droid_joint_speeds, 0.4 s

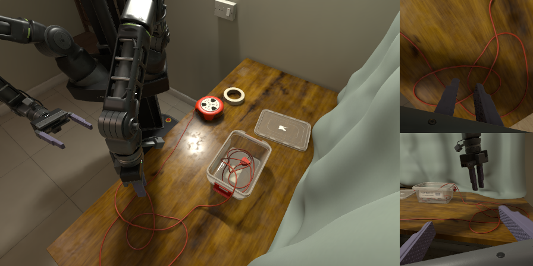R joints 28 33 -15 141 87 75 -19, 409 -128 158, 57 81 -12, 81 -54 23, 110. L joints -15 45 -9 79 -18 50 110, 646 118 146, 19 -3 -98, 98 3 19, 27. Torso joints 536. Camera 895 267 742, -59 9 -80, 15 99 0

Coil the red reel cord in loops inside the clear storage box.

[0.00, 0.00, 0.00, 0.00, 0.00, 0.00, 0.00, 0.00, 0.03, -0.51, -0.09, 0.48, -0.03, 0.02, -0.07, 0.75, 0.000]
